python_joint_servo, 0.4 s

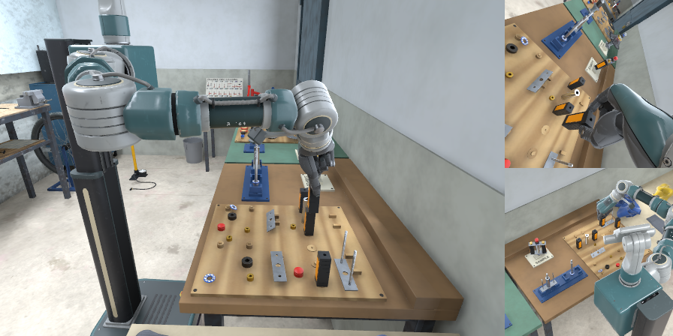R joints 81 60 -80 75 119 -69 -87, 601 -287 158, 26 0 -97, 0 100 0, 8, tips 15 31 124, 16 64 125, 7 44 63, -10 42 56, -22 42 51. Torso joints 728. Base. Camera 498 -869 440, -6 92 -38, 100 7 1
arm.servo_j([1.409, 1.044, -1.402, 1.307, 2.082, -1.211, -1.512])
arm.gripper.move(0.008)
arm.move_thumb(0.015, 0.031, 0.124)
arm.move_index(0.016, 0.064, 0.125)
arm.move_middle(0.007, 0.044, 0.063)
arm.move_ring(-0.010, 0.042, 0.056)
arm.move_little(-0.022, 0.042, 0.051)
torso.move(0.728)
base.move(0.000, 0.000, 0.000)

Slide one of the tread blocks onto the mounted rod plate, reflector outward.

arm.servo_j([1.495, 1.091, -1.450, 1.695, 1.825, -0.990, -0.878])
arm.gripper.move(0.000)
arm.move_thumb(0.017, 0.049, 0.118)
arm.move_index(0.018, 0.047, 0.119)
arm.move_little(-0.022, 0.042, 0.050)
